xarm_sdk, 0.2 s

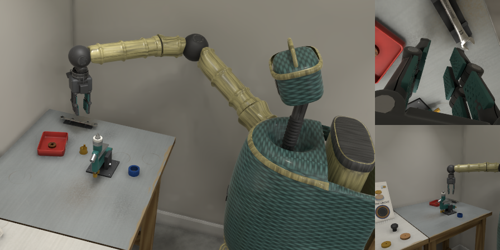R 856 -255 121, -1 -1 -100, -75 -66 1, 32. Camera 244 1119 1033, 10 -84 -54, -97 -20 13
arm.set_servo_cartesian([855.6, -254.8, 121.1, 179.4, 0.1, -48.8])
arm.set_gripper_position(239)

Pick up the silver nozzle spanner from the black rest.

arm.set_servo_cartesian([870.3, -275.5, 106.2, 179.7, 0.0, -25.3])
